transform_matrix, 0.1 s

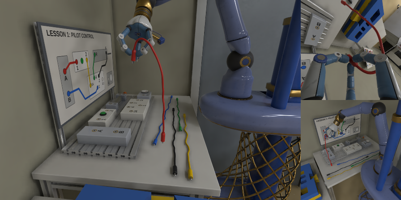R 494 317 338, 8 65 -76, -14 76 64, 11, tips 0 -13 131, 12 6 132, -12 6 132. Base. Camera 375 848 378, 12 -94 -32, -99 -12 -1
matrix: -0.987 -0.138 0.076 0.494 -0.057 0.760 0.648 0.317 -0.148 0.635 -0.758 0.338; gripper: 0.011; thumb: 0.000 -0.013 0.131; index: 0.012 0.006 0.132; middle: -0.012 0.006 0.132
base: 0.000 0.000 0.000

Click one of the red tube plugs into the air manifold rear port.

matrix: -0.988 -0.138 0.075 0.494 -0.057 0.759 0.648 0.317 -0.147 0.636 -0.758 0.338; gripper: 0.000; thumb: 0.000 -0.013 0.132; index: -0.002 0.005 0.123; middle: 0.001 0.003 0.122
